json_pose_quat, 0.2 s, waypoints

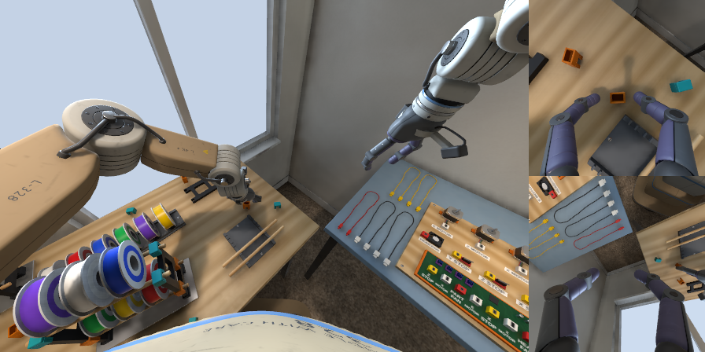R 417 -272 1106, 17 0 -99, -28 96 -5, 52, tips 0 -34 146, 0 34 147. L 483 85 837, 41 -3 -91, -8 -100 0, 50, tips 0 33 146, 0 -33 146. Base. Camera 99 1 1400, 67 2 -74, 3 -100 0
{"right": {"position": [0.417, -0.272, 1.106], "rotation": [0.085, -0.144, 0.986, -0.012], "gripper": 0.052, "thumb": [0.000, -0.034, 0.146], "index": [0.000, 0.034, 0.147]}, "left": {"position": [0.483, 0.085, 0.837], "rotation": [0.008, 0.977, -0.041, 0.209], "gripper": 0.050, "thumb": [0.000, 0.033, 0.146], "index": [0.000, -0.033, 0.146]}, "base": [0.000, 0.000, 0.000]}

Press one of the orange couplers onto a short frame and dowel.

{"right": {"rotation": [0.085, -0.143, 0.986, -0.010]}, "left": {"position": [0.482, 0.086, 0.826], "rotation": [0.007, 0.978, -0.038, 0.206], "gripper": 0.040, "thumb": [0.000, 0.028, 0.146], "index": [0.000, -0.029, 0.146]}, "base": [0.000, 0.000, -0.001]}
